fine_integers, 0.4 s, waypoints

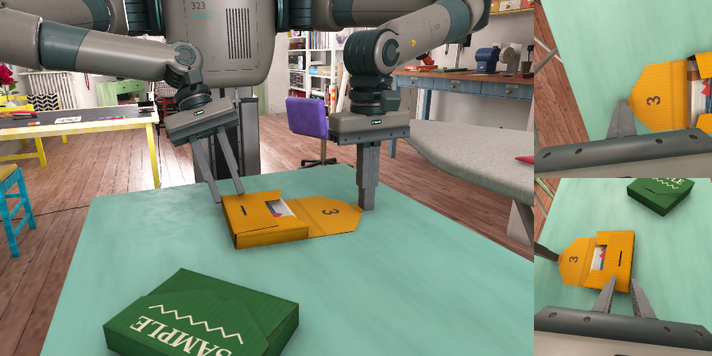R 547 -44 38, 45 24 -86, 4 -97 -25, 33. L 600 202 12, 0 2 -100, 5 -100 -2, 0. Base. Camera 1181 -85 280, -93 17 -33, 19 98 -4
54656,-4419,3789,-28042,342,-6794,3276,59965,20244,1223,-31192,-744,-4,0,0,0,0

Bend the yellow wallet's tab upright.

54629,-4432,3424,-28086,328,-6724,3258,59797,20259,2002,-30262,-731,82,6,-22,25,6
